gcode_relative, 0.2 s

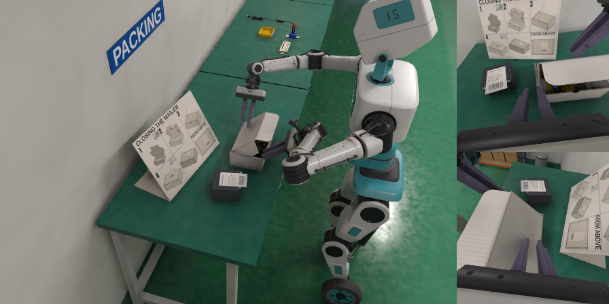R 585 -29 137, 0 58 -82, 100 -1 0, 20. L 451 128 127, 76 0 -65, 1 -100 2, 20. Base. Camera 242 1422 1341, 21 -70 -68, -96 -28 0

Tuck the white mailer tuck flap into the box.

T2 G91 G1 X-23.7 Y-0.6 Z2.0 A0.9 B13.9 C-0.6 S59.8
